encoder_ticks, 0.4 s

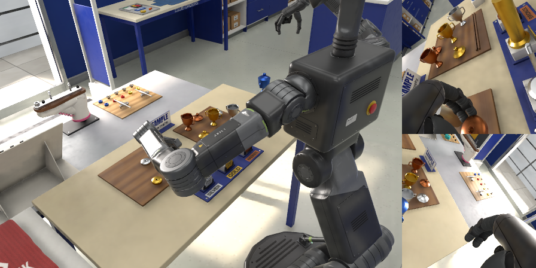R joints 74 57 -39 74 90 -92 -32, 519 -397 376, 1 0 -100, 71 71 0, 69, tips 15 5 124, 23 89 126, 7 88 126, -10 40 66, -21 39 60. L joints 11 73 -24 97 103 -57 -59, 380 388 97, 0 1 -100, -50 87 1, 35, tips 15 -21 124, 24 -71 125, 7 -72 125, -10 -41 58, -21 -40 52. Torso joints 390. Base. Camera -518 864 926, 67 -47 -58, -60 -80 -6
2889,2698,1610,2892,3073,1003,1688,69,15,5,124,23,89,126,7,88,126,-10,40,66,-21,39,60,2168,2881,1776,3148,3219,1405,1377,35,15,-21,124,24,-71,125,7,-72,125,-10,-41,58,-21,-40,52,390,0,0,2048

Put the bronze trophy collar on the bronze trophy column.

2889,2698,1610,2892,3073,1003,1688,69,15,4,124,24,89,126,7,88,125,-10,40,66,-21,39,60,2251,2853,1734,3368,3051,1391,1685,21,15,-28,123,23,-68,125,7,-68,124,-11,-42,56,-21,-41,51,390,0,0,2048
